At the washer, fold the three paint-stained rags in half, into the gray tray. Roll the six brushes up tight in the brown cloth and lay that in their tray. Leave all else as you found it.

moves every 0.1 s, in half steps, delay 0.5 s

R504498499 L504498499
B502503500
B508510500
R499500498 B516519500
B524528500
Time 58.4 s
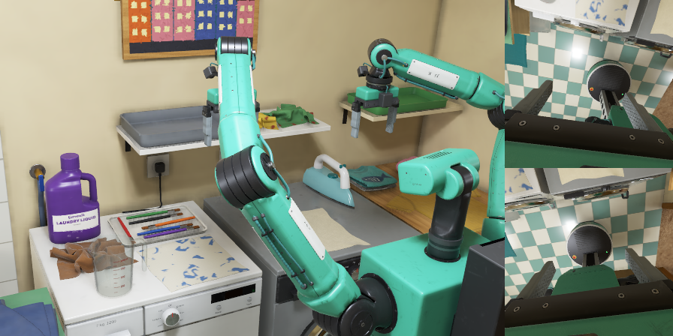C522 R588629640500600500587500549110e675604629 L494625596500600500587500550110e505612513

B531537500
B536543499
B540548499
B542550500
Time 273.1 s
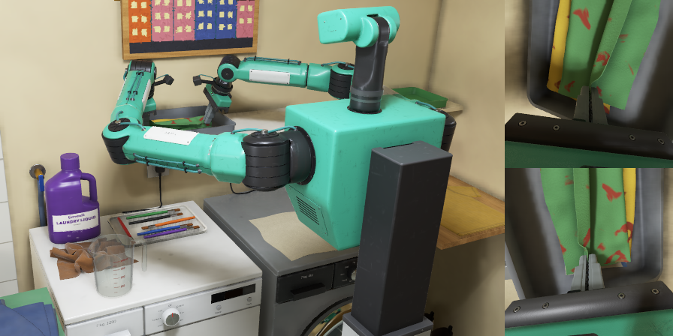C522 R467660743466591524454462580002e578610710 L418660721496591542546538420002e427631608

hold
R504498499500500500504 L504496499500500500510
L504496499498500501504
R505498496500500500507
R507496496 L505498496500500500503
R507496496498500501506 L505498496500500500512
R504496494
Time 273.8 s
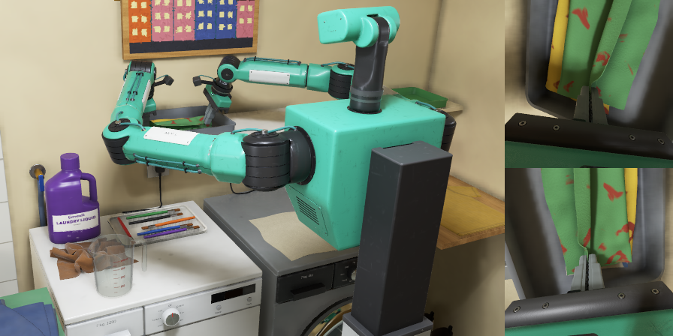C522 R467660742467591524454462580002e578611710 L418660721497591541546538420002e427631608

R504498494500500500504 L503496497500500500505
R506496494 L504494494
R510492491 L508492491501500502500
R510488486503500501500 L511488488
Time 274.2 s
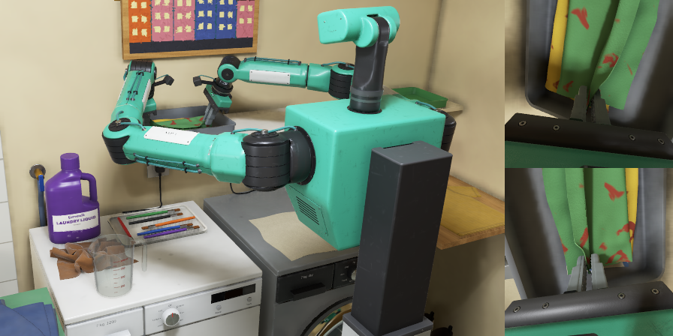C522 R468660742467591524454462580015e578610710 L418660721497591541546537419014e428631608

R512486484 L510486486503500501500e495494491
R512486486503500501500e509492501 L512484484505500503500
R512484486503500503500e505488503 L512482484
R512478484 L512480484503500501500
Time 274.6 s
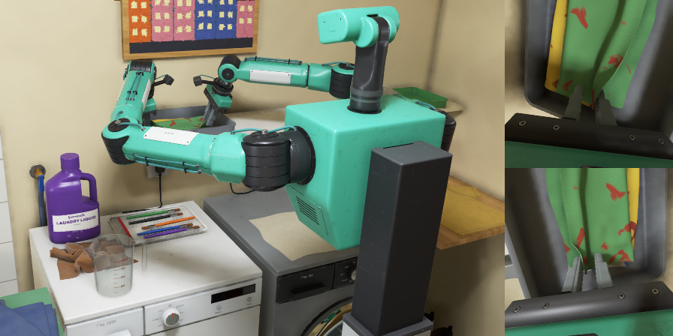C522 R468660741467591524454462581019e579610711 L418659720497591540546537419019e427631608

R510472486503500501500 L512474486503500501500
R511466488503500501500 L512468484503500501500
R510464486503500501500 L512462484503500501500
R510462486503500501500 L512460484503500501500
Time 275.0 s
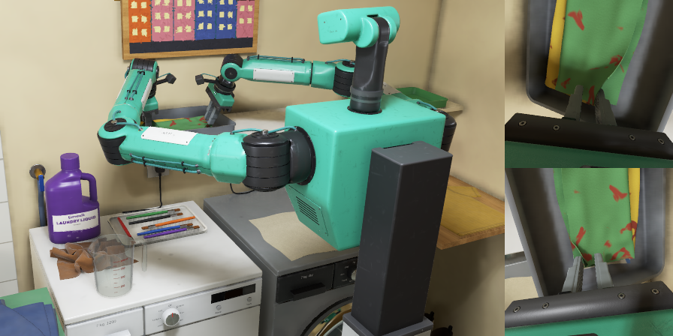C522 R470657738466590525454460580019e581608712 L420657717495590543545540420019e425630604

R512460486503500501500 L513458483503500501500
R514454485 L516454478
R517448482501500502500e508472498 L516448472501500502500
R519442479e511468496 L518442465
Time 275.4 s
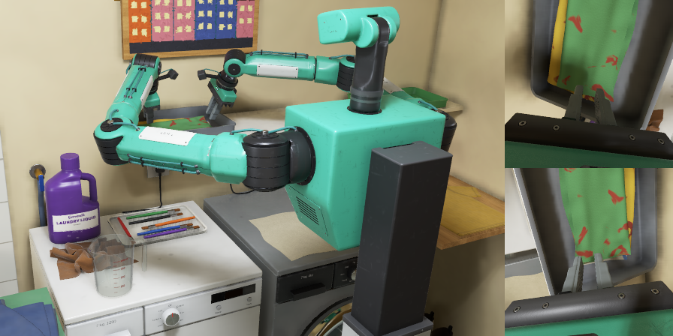C522 R471651736465589527455458579019e584605712 L422651714494590544545542421019e424629601

R522436478 L521436460
R524436476 L522436457
R522436476 L521436460
R520440477 L519438462
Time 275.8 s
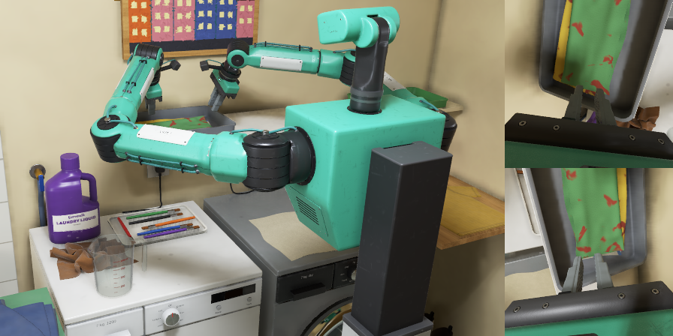C522 R473643733464589529455457578019e586600712 L424643710494589545545543422019e423626599

R517448482 L517448467
R515464487 L514464477
R510478493e500486494 L508478487
Re499492496 Le500490500
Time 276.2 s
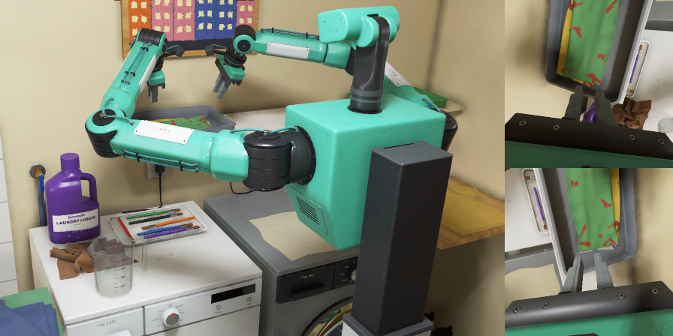C522 R477630728463589529456456578019e590593712 L427629702493589546544544422019e421621595

hold
R504498499 L504498499
hold
B500503500
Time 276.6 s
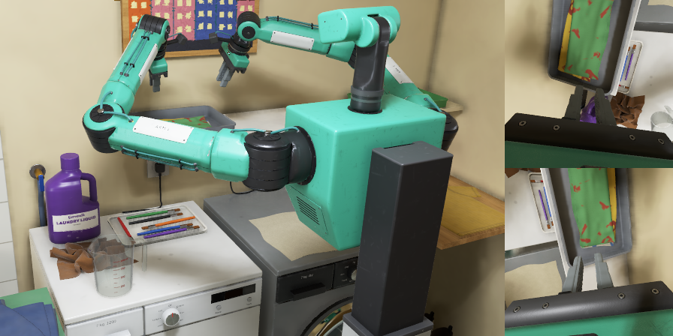C522 R480620724463589529456456578019e592588711 L430620696493589546544544422019e420617592

B501512500
B502525500
B503538501
B503549501
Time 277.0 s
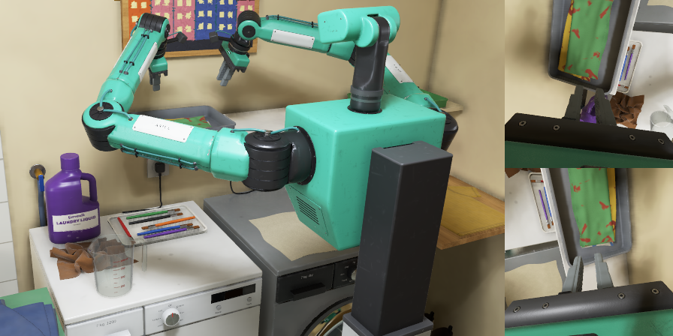C522 R480620725463589529456457578019e592586710 L430620696493589545544543422019e420616591

B504556502
B504560502
B504560501
B504557501
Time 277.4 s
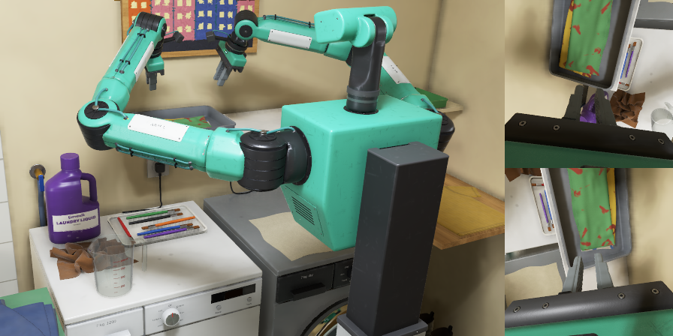C522 R476620722463588528456456579019e588586708 L426619694493589545544544422019e415616589

B503550501
B503541501
B502530501
B501518501
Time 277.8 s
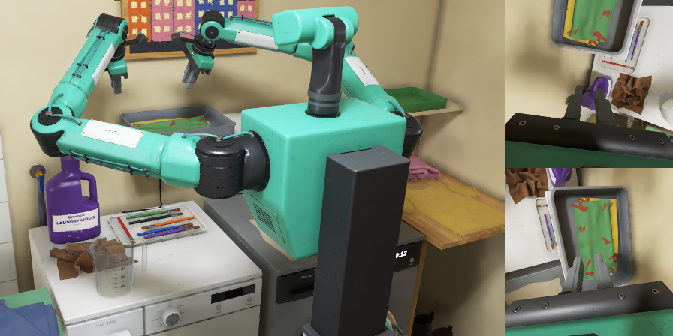C522 R450620710463589528455457578019e566586698 L401620681493589546545543422019e395616578

hold
hold
hold
hold
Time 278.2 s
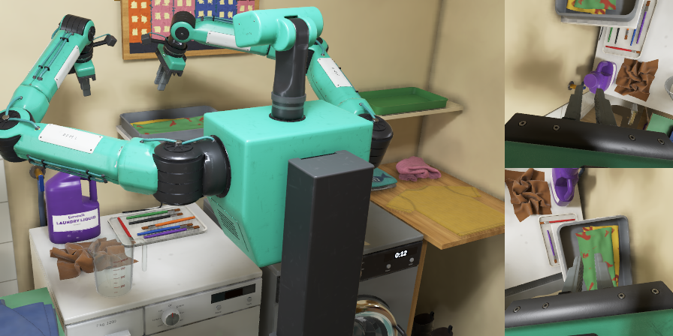C522 R432620701464589528455456578019e547586689 L382620672493589546545544422019e375616569

hold
hold
hold
hold
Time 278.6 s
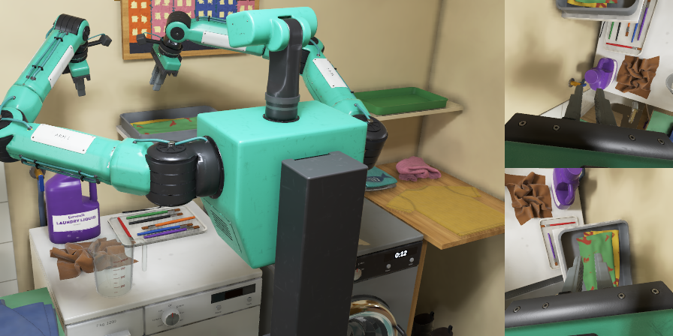C522 R431620700463589528455456578019e543586687 L381619671493589545545544422019e371616567

hold
R505504490499500498503 L504502492498500501503
R501512479497498497507 L499512484496502499507
R500522460496496495500 L495524470494504500500
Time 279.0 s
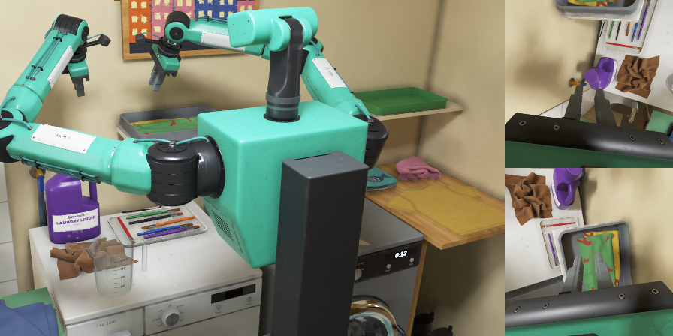C522 R429620700463589528455457578019e542586687 L380620671493589546545543422019e371616566

R501530449496496493506 L495532459491504499506
R503540436493496492500 L497540451489504497500
R502546428493496490506 L496544447489506497505
R503550423493494490500e473514494 L494548443487506498500
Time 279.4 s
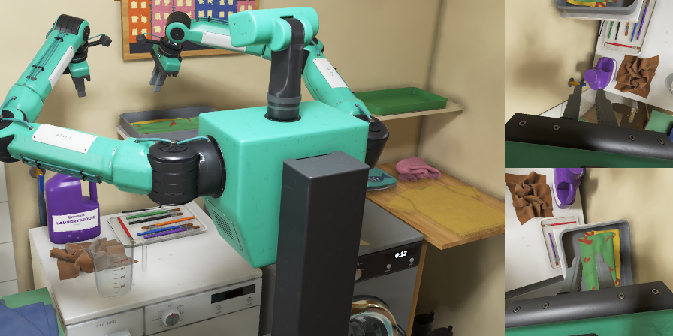C522 R430621699464589528454457578026e542586687 L380620670493589545545543422026e371616566

R503548423493494490506e472512492 L494548441487506498506
R503548423490494489500e468516491 L494550443485506499500
R503550423490494489506 L494550443485506499507
R501552430493494490500 L496552447487508500500
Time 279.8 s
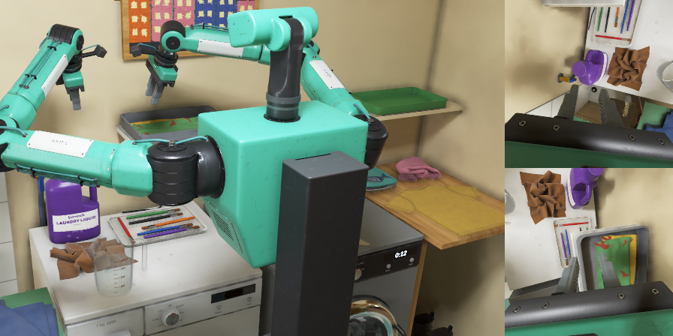C522 R429628687468592523450463578038e540588687 L379628662495592539543537418037e369619560

R501556439493492490507 L497556451487508500506
R501562451493492490500 L497562457487508500500
R500572462494490489507e466538492 L499570463487508500507
R498578473494488489500e468540491 L498578469485510500500
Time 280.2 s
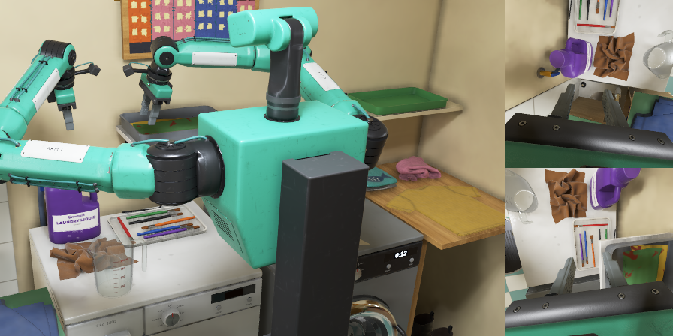C522 R429639671475595516444472578050e534591685 L377639649498596529539528412050e367623550

R496580482494488489507 L499582471486512502507e501518483
R498582486494488489500 L500582473488512502500
R497582484494486489507 L500580473488510502508
R497582484496486489500 L500582473488510502500
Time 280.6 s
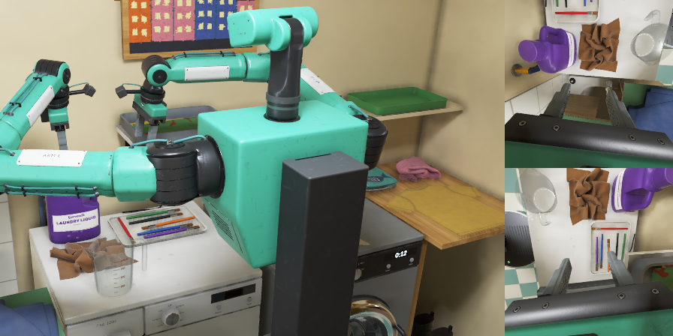C522 R428652659482598510438481576064e528597684 L375652639500598521534520408063e367627542

R497580484496488489505 L500580473488510502505
R498572486497490490500e472546484 L500572475490510501500
R500562487496490493500e474538485 L501560479490508503500
R501542491496492495500e484524488 L502544487492506502500
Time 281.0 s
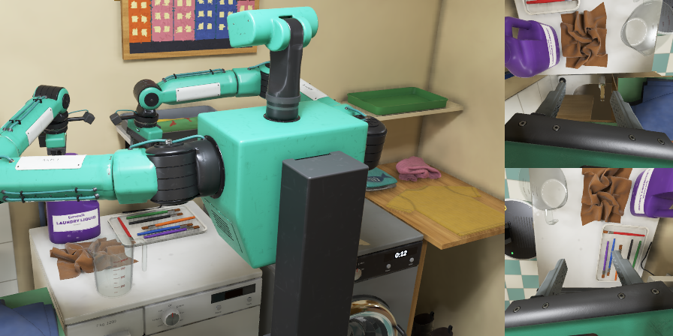C522 R427670655490599505430489571078e522606682 L374670633501599511526511404078e367631537

R503526495e484520490 L504526492
R503512497e494514496 L504512494
R502500499500500500503
hold
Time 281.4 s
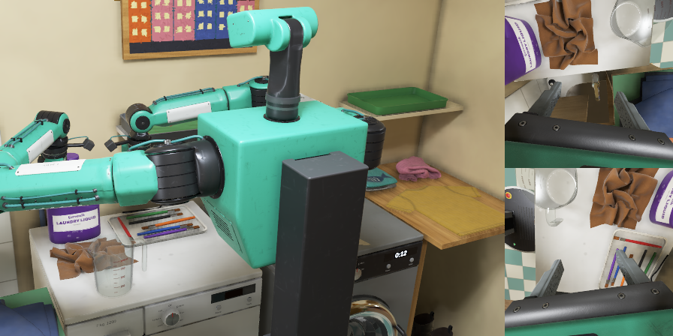C522 R426687652498600501423498564083e516616680 L374687628501600503519503402083e367636534

L502496499
hold
hold
hold
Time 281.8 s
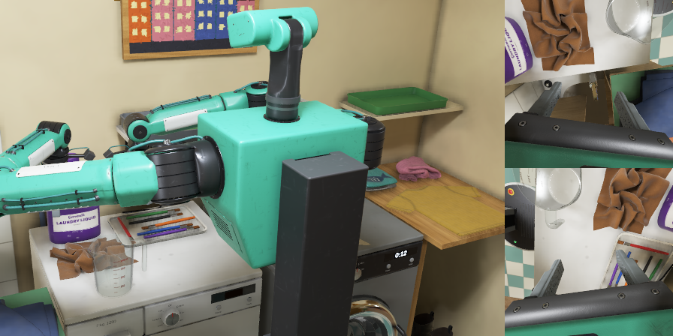C522 R426692651500600500422500562083e514620678 L374692626500600500517500401083e368638534

hold
hold
hold
R502498499
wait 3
R502506499500498500500 L502506499500502500500
R500518500501494502496 L502516499e501498508
R498532501501490502500 L503532501500504500500e501504510
R496546501503486501493 L501544504500506500495
